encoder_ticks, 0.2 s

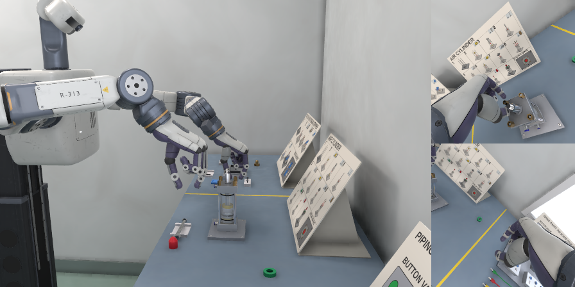R joints 129 83 -122 117 82 -61 26, 500 -371 272, 0 0 -100, 98 17 0, 12, tips 15 28 124, 16 66 126, 7 44 74, -10 40 66, -22 39 60. L joints 81 22 -87 100 46 -86 84, 583 19 174, 0 -2 -100, -100 -10 0, 9, tips 15 -30 124, 16 -63 125, 6 -44 74, -10 -40 66, -22 -40 58. Torso joints 710. Base. Camera 629 -1146 517, -9 98 -20, 100 9 -1
3520,2990,663,3377,2982,1355,2348,12,15,28,124,16,66,126,7,44,74,-10,40,66,-22,39,60,2974,2302,1063,3186,2568,1067,3005,9,15,-30,124,16,-63,125,6,-44,74,-10,-40,66,-22,-40,58,710,0,0,2048

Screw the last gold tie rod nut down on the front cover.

3520,2990,664,3378,2982,1355,2349,12,15,28,124,15,66,126,6,43,73,-10,40,66,-21,39,60,2972,2262,1066,3158,2561,974,3108,3,15,-34,124,16,-60,125,6,-44,74,-10,-40,66,-21,-39,60,710,0,0,2048
